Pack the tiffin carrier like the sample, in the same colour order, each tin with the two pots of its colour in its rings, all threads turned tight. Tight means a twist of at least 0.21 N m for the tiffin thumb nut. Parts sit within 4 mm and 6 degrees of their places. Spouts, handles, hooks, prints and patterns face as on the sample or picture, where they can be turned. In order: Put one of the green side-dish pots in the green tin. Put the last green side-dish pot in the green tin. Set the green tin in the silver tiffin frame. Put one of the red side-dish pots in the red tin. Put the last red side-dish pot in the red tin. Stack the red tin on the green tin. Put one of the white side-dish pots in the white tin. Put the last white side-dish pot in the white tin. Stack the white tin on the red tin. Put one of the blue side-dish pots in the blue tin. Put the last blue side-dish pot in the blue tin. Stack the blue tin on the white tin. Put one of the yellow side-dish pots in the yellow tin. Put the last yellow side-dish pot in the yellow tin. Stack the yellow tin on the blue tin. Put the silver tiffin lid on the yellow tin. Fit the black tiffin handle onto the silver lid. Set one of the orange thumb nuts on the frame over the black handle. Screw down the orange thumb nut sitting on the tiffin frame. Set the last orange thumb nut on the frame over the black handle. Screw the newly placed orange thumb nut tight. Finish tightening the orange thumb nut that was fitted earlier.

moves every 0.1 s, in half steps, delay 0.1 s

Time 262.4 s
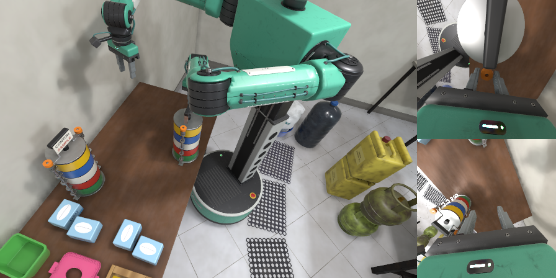C551 R441632432500600500420500559050e451573524 L510670439500600500401500513033e517581352

L503500500500386500500
L503498497500384500500e504518492
L504498499500384500500
L504498499500386500500
L503500500500386500500e503520495
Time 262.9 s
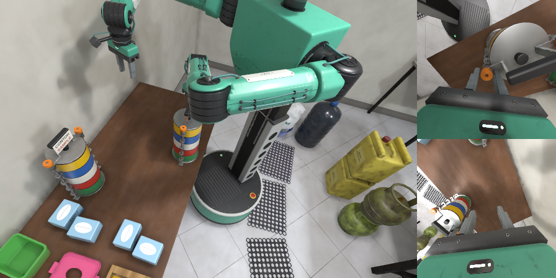C551 R441632432500600500420500559050e451573524 L510670439500600500439500421033e518586350

L503500500500386500500
L503498500500386500500
L503498497500386500500
L504498499500386500500e506526495
L504500499498386501500
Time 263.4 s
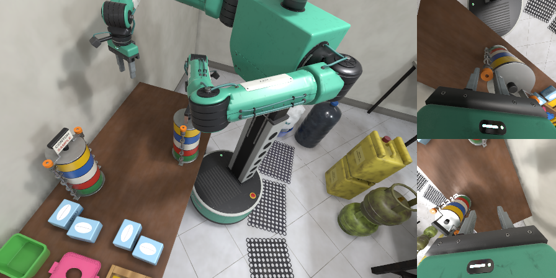C551 R441632432500600500420500559050e451573524 L510670439500600500546500411033e519593349

L504500499498386501500e506526495
L503500500500384500500
L502498499500392500500e508528494
L502498499500432500500
L503498500501474502500
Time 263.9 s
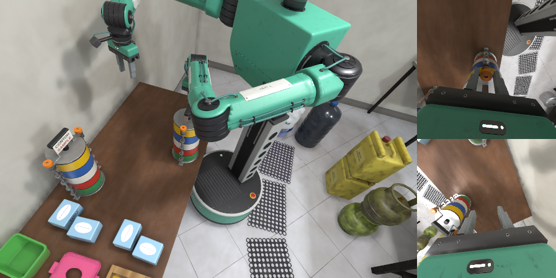C551 R441632432500600500420500559050e451573524 L510670439501600500598499479033e521599347

hold
hold
L504498499500508500492
L504498499500522500500
L504498499500558500492
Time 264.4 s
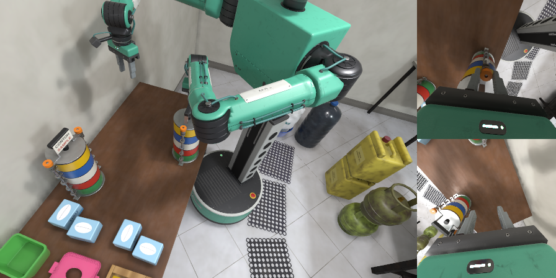C551 R441632432500600500420500559050e451573524 L510670439500600500598500480026e521599347

L504498499500594500500e492472506
L504498499500610500500
L503498500500614500500
L503498500500614500500e494472505
L503498500500614500500
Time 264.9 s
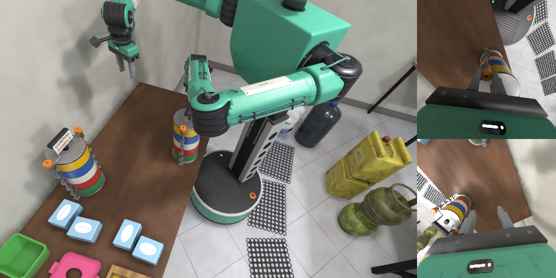C551 R441632432500600500420500559050e451573524 L510670439500600500539500408026e519592349

L503498500500616500500
L503498500500616500500e495476504
L503496500501614502500
L501496502500614500500
L501496502500616500500e497478505
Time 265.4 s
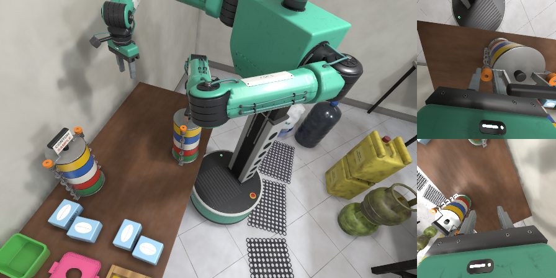C551 R441632432500600500420500559050e451573524 L510670438500600499441500419026e517586351

L503496503502616499500
L503496503503614500500
L503496503501614502500e497478505
L504496502501616502500
L504496502500616500500
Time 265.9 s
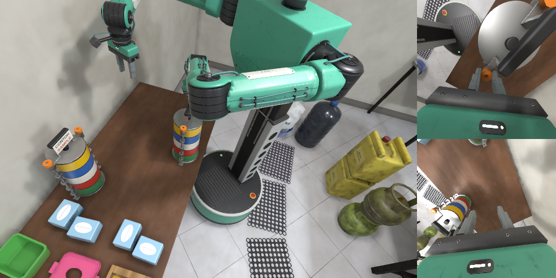C551 R441633432500600500420500559050e451574524 L510670438500600500400500500025e517580352

L504496502500614500500
L504496502501614502500e498486504
L504496502502614499500
L504496502502616499500
Re499502496 L504496502500616500500e498486504
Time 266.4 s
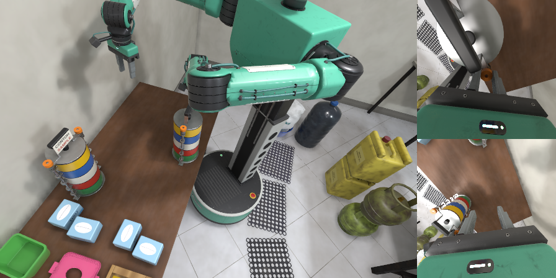C551 R441632432500600500420500559050e451573524 L510670438500600499459501591025e516577354

L504496502501614502500
L504496502503614500500
L504496502502616499500e500488500
L504494502500616500500
L504494502500614500500
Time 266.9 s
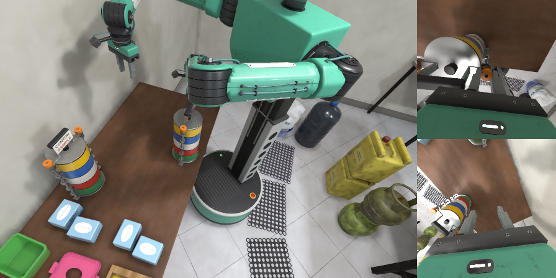C551 R441632432500600500420500559050e451573524 L510671439500600499558500582025e516574356

L504494502500614500500e500490500
L504494502500608500500
L504494502502570499500
hold
hold
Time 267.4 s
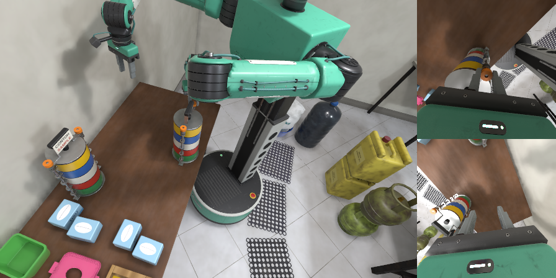C551 R441632432500600500420500559050e451573524 L510671439500600499597500524025e516573356

L503494500501500502500
hold
hold
L503496500501490502510
L503496500501476502508
L504498499500442500500e500500497
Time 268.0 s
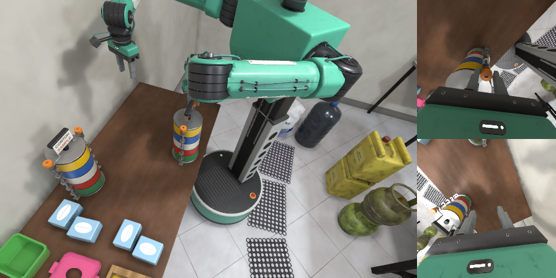C551 R441632432500600500420500559050e451573524 L510670439500600500594500535033e516573356

L504500499500408500500
L502500499500390500500
L502500499500386500500e500510494
L503498497500386500500
L504498499498386501500
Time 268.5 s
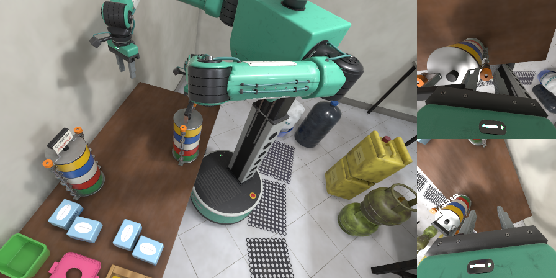C551 R441632432500600500420500559050e451572524 L510670439500600500532500595033e516574355

L504500499498386501500e502514496
L503498500500386500500
L503498500500386500500
L503496500500386500500e500512494
L504500499500386500500
